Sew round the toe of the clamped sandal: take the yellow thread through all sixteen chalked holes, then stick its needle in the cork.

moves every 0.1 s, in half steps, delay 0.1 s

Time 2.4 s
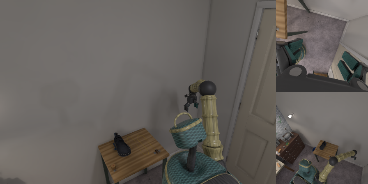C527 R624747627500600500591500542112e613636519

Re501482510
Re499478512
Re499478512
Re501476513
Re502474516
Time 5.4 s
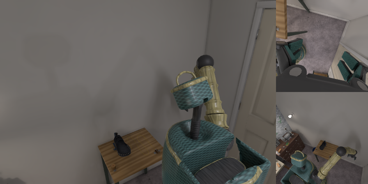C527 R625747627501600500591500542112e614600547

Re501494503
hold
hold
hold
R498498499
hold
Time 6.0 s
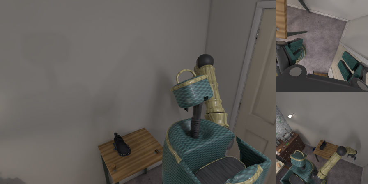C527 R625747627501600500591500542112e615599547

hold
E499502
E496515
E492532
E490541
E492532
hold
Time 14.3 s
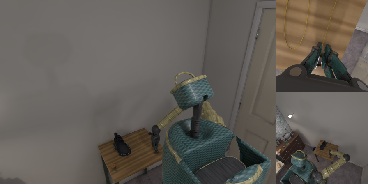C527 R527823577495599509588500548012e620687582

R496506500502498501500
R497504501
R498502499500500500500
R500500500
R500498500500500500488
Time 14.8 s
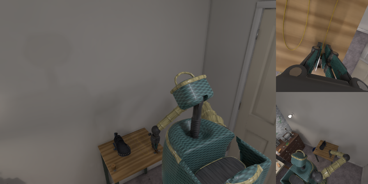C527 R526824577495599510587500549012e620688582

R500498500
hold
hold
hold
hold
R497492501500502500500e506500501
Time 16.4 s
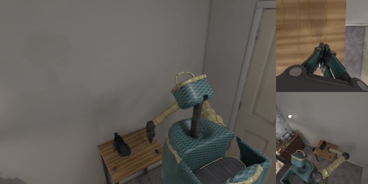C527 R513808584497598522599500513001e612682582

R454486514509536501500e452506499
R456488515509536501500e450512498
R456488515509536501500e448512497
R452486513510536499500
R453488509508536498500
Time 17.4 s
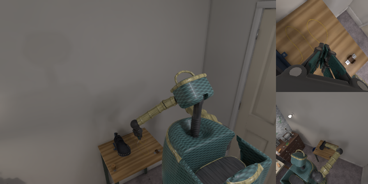C527 R488801591519593531585500448001e580686578

R448488497508534495500
R454494486507530497500e435518479
R460498481507526497500e449518481
R468502476505520496500
R473500474502514497500
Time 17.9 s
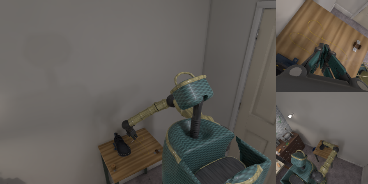C527 R476800587532590529568500426001e564689573

R483506478501508498500
R489502487503504499500
hold
R499500497500502500500
hold
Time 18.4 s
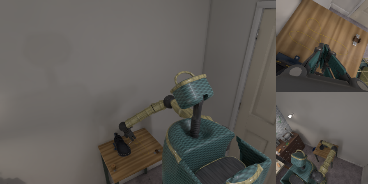C527 R474801584533590530565501424001e560690571

hold
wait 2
R499500497496500502500
R498502496495500504500
R498506496494500506500
R498508496493500508500
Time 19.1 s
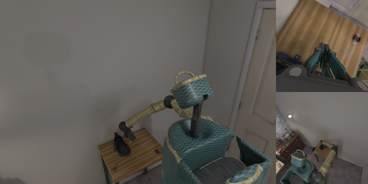C527 R473801584532591527565500424001e561691571

R496510495492500509500e523518509
R495510497491500511500e523516509
R495510497492500509500e519514507
R494506499495500509500
R496508495495500509500
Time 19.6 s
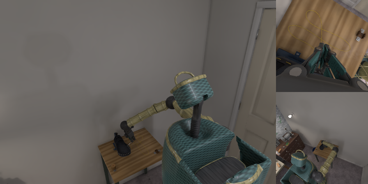C527 R472804583524595520565500424001e566695573

R494506494496500507500
R494506494494500506500
R492506493494500506500
R492504493
R492504493498500503500
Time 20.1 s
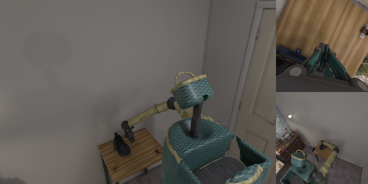C527 R470806581518597516565500424001e568696574

R492502493
R492500493
R492500493
R491500495
R491502492
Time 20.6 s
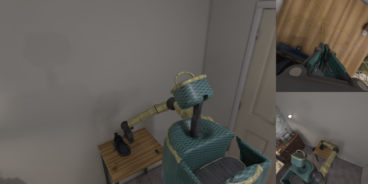C527 R469806580517597515565500424001e566697573

R491502492
R491500492
R492500493e497510498
R492500493e497510498
R492502493
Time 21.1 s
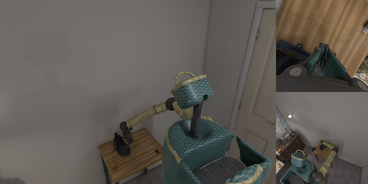C527 R466806578518597515565500424001e565698572

hold
R498500496
hold
hold
R500500500500500500510
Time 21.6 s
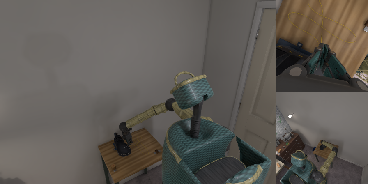C527 R465806577517597515565501424001e564698572

R500500500500500500506
hold
hold
hold
R500490500
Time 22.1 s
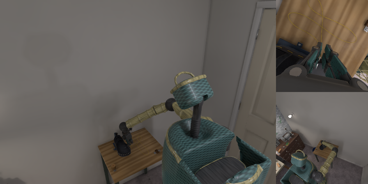C527 R465806577517597515565500424012e564698572

R500478500
R502472501
R502474501
R502482501
R500492500
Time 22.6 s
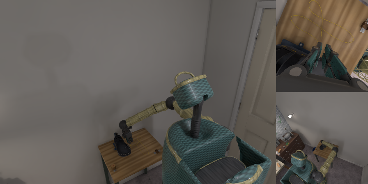C527 R466801577517597516565501424012e565694573

hold
R500498500
hold
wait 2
R494500494495500504500
R487498487492500509500e516514505
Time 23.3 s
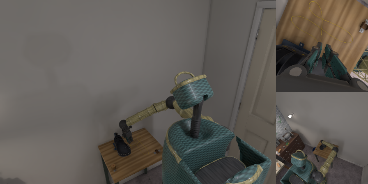C527 R465800577515598513565500424012e565694573

R476498478486500515500e522526506
R465500469481500524500
R460500466477500526500
R460502466476500528500
R465514469480500525500
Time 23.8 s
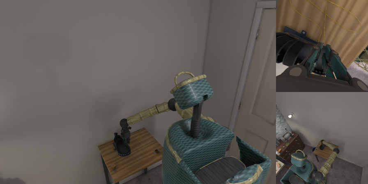C527 R455801569494600495565500424012e571701574

R473524479483500520500e523548500
R487534490490500513500e515546498
R498536499
R502524501
R500512500
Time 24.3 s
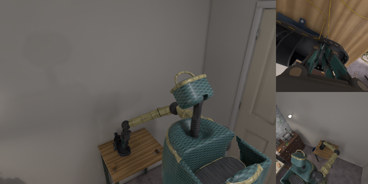C527 R453808567487599489565500424012e574710574

R500504500
hold
R500500500500500500488
hold
hold
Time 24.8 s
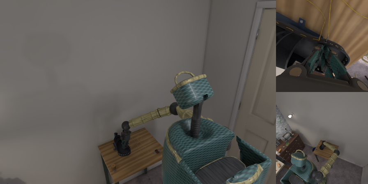C527 R453808567487599489565500424001e574710574

hold
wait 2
R499498497498500503500
R498498496493500508500
R494496494490500513500
R490496494486500515500
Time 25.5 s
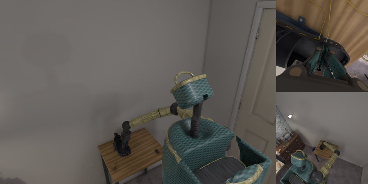C527 R452808566481597484565500424001e576712574

R486496489489500514500e519530500
R482500484492500509500
R477496479499500502500
R474490477506500494500
R474482477514500485500
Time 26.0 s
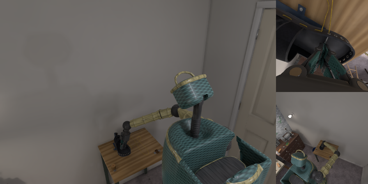C527 R447807561479596482565500424001e575714573

R483474482519500476500e434452486
R498480496521500473500e441452485
R517494510524500472500e452458487
R530506520524500472500
R533512522521500473500
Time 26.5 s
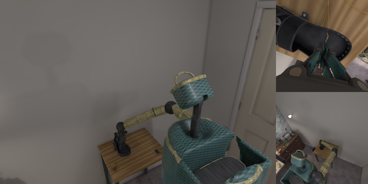C527 R449804563502600502565500424001e561703570

R523516516517500480500
R511518509509500489500
R505516503506500494500
R503510502
R500504500
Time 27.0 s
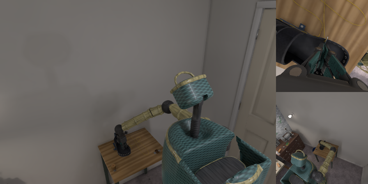C527 R452808565510599509565500424001e555701568

R498500499500500500510
R498500499500500500506
R500500500
hold
hold
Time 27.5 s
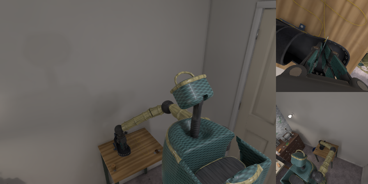C527 R452808565510599509565500424012e555701568

R500492500502500497500e497500498
R502482501506500494500e490490497
R505470503511500486500e476474490
R509462505517500480500e461464483
R513468510520500475500e455466477
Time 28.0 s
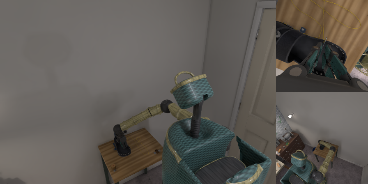C527 R453802566521596519565500424012e551697566

R517478515524500472500e453476474
R522486518525500471500
R522490518524500472500
R522492518523500474500
R521498515520500475500
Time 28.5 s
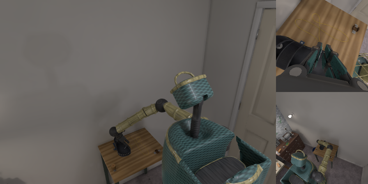C527 R459799571543582538565500424012e539691559

R516502512516500482500
R509502508510500487500
hold
R503500499502500497500
hold
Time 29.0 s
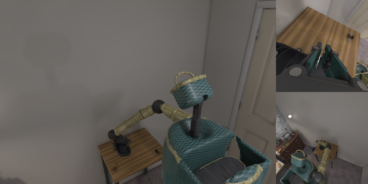C527 R461799572550575543565500424012e534692555

hold
hold
R502504501499502502500e507506504
R506506501e514510508
R508508502499502502500e514508508
R507508504499502502500e509502505
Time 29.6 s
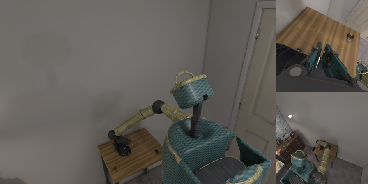C527 R462800572550576542564500423012e536693556

hold
hold
hold
R500500500500500500488
hold
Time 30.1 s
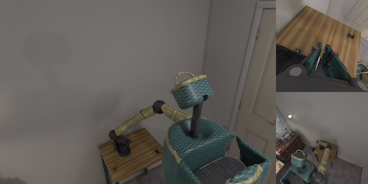C527 R462801573550577541564500423012e536693557

hold
hold
hold
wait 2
R500498500494494506500
R500496500488488512500
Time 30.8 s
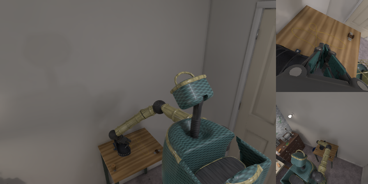C527 R462801573549577541564500423001e537693557

R501492503479478523500
R499492502471466529500e586478555
R493492503467456527500
R488496500471448520500e573494542
R483498497478440513500e552498529
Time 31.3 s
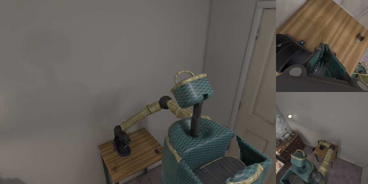C527 R461799573518593531586500450001e555688568

R481498496487436506500e535494519
R480498495493434503500e523492512
R480500490496432502500e518496509
R480502490497434501500e515494507
R481502489497436501500e515496507
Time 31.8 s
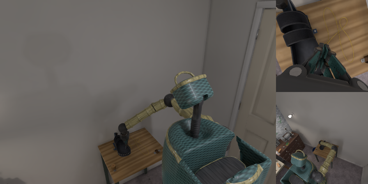C527 R456799571498596528600500509001e562687572

R481500489498434499500e513496506
R482500487498434499500e513498506
R482500484497434498500e513502506
R483502482497434498500e513504506
R483502482498434499500e510504506
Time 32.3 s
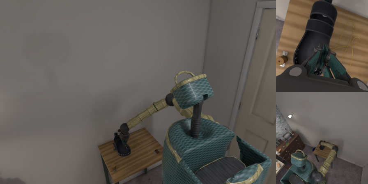C527 R451799568485597521580500559001e565686573

R484502481498434499500e509508505
R485500482498434499500e507508504
R486500480497434498500e510508503
R487500478497434498500e502514501
R489500479499434497500e500516500
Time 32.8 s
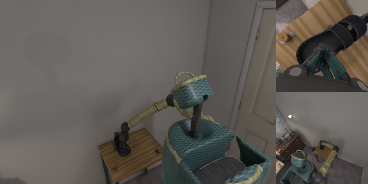C527 R447800562477597505525501597001e566689573

R491500480501434498500e500522500
R492504479501434498500e498524499
R494502480501434498500e497522498
R495504481501434498500e495522497
R499512486500440500500e495528497
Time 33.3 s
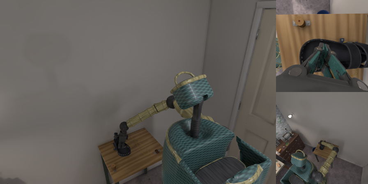C527 R445800558479598494471500596001e566694573

R505522489499450502500e501532498
R505522496499466502500e501526498
R503514499499482502500e503516499
R501506498500492500500e498508499
hold
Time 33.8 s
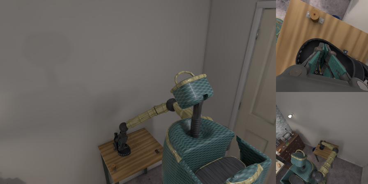C527 R446805556482597486441500581001e566700573

hold
hold
hold
R499500502
R499500506
R500502507
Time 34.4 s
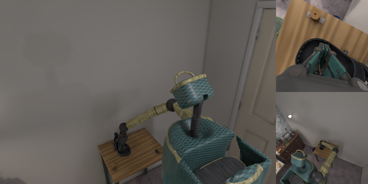C527 R446805556482597486441500581001e566700573

R503502507
R506502506
R507500504
R507500504
R509500505
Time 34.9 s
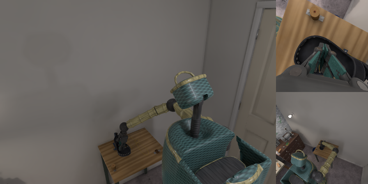C527 R447805558482597486441500581001e567700573

R510500506
R510500506
R509502505
R509502505
R509502505
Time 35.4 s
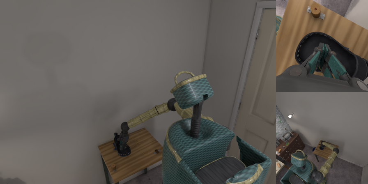C527 R449806560482597486441500581001e569699574

R508502507501500498500
R509502505e503502502
R509502505501500498500e508502502
R509502505502500497500e506500501
R509500505
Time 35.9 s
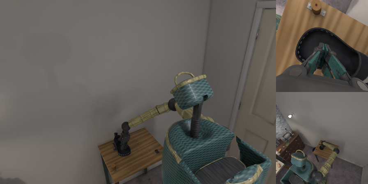C527 R452806561483598487441500581001e571699574

R509504505
R509502505503500499500
R509502505504500498500
R509500505502500497500
R507500504
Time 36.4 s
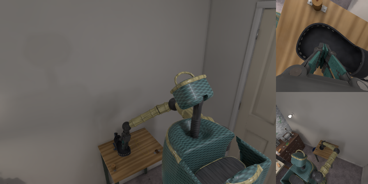C527 R454807563485598489441500581001e571698575

hold
hold
hold
R498500499500500500510
R498500499500500500506
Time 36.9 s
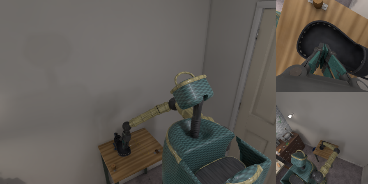C527 R454807563486598489441500581001e571698575

R500500500
hold
R500492500
R498482499
R498474499
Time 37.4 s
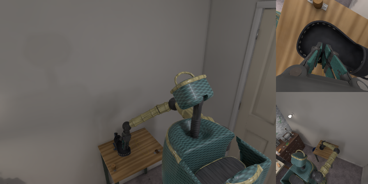C527 R454806563486598489441500581012e571697575

R499474497e503486502
R498478499e508492502
hold
R500498500
hold
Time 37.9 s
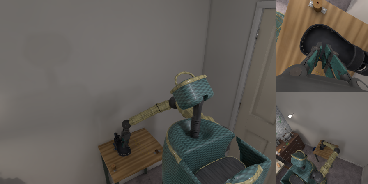C527 R454801563485598489441500581012e572695575

hold
R501500498
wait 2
R507500504
R516500512
R532502524501502498500
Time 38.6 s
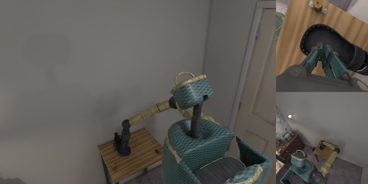C527 R455801564486598489441500581012e574694576

R545504530e538492511
R553504537502502497500e544496513
R553508537e542498512
R538524526502500497500e526512507
R519536514
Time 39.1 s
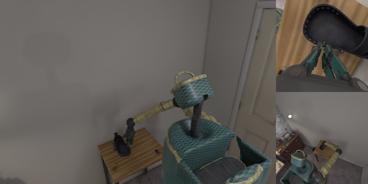C527 R467803572487599491442500582012e583694579

R505542503
R498536499
R497524498
R497512498
R498504499
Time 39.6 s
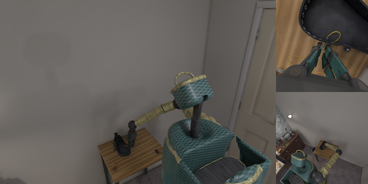C527 R468812573488599491442500581012e582698578

hold
R500498500500500500488
hold
hold
hold
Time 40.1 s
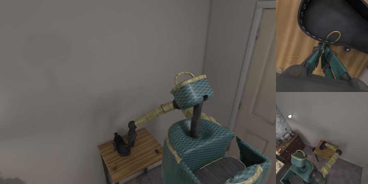C527 R468812573488599491442500581001e582698578

hold
hold
hold
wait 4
R503498499508500491500
R503496502514500481500e455476489
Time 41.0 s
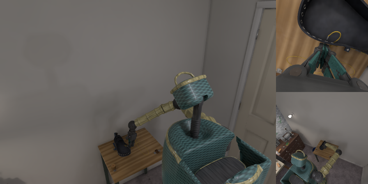C527 R469812573492600495442500581001e580697578

R505494503517500475500
R509496505517500475500
R514498508515500479500
R514500511512500484500e473490491
R514502511507500488500
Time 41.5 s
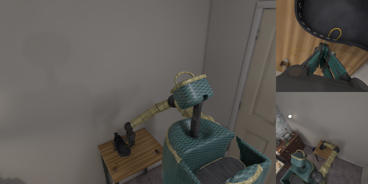C527 R471811575509599507442500581001e569691574

R517504510505500491500
R517500510507500492500
R519496511511500490500
R527488521514500485500
R541482529517498480500e489474495
